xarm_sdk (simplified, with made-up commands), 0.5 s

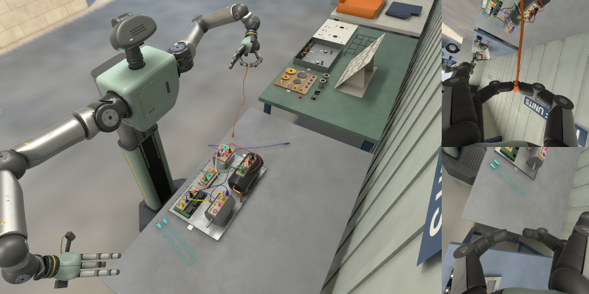R 373 -612 322, 24 52 -82, 80 36 47, 22, tips 0 -20 129, 23 103 129, 0 19 131, -23 102 129. L 356 382 498, 38 -80 -46, 85 50 -17, 6, tips 0 14 128, 23 -81 144, 0 -10 131, -23 -78 145. Base. Camera 905 -640 1247, -38 54 -75, 84 55 -4
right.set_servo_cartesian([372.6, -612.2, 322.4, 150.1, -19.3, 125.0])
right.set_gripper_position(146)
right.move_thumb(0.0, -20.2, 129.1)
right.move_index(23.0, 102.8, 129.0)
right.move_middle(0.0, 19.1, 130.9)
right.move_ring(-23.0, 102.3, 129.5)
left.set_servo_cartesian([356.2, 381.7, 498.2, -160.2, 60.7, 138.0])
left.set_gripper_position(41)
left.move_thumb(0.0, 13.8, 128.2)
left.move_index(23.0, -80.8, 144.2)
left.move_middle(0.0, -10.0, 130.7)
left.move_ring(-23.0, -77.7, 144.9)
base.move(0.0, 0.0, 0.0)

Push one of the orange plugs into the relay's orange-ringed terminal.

right.set_servo_cartesian([372.8, -612.1, 322.5, 150.1, -19.3, 125.0])
right.move_thumb(0.0, -20.3, 129.0)
right.move_index(23.0, 102.8, 129.2)
right.move_middle(0.0, 19.2, 130.9)
right.move_ring(-23.0, 102.5, 129.5)
left.set_servo_cartesian([356.7, 381.4, 527.8, -156.8, 62.2, 142.5])
left.set_gripper_position(0)
left.move_thumb(0.0, 3.8, 122.2)
left.move_index(23.0, -80.7, 144.4)
left.move_middle(0.0, 7.0, 119.7)
left.move_ring(-23.0, -76.7, 145.9)
